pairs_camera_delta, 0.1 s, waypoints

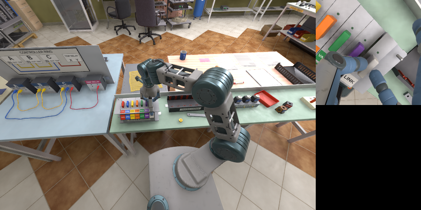R -45 -32 726, 1 50 86, 100 -7 3, 11, tips 0 -15 156, 97 0 155, 0 15 157, -97 0 156. Base. Camera 738, 0 -59 -81

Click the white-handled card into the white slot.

position x=+0 y=-3 z=-4 rotation rx=-0.2 ry=+0.1 rz=+0.0 grip=+3 thumb thumb_x=+0 thumb_y=-2 thumb_z=+0 index index_x=+14 index_y=+0 index_z=-7 middle middle_x=+0 middle_y=+2 middle_z=+0 ring ring_x=-14 ring_y=+0 ring_z=-8 | base forward=+0 left=+0 turn_left=+0.0
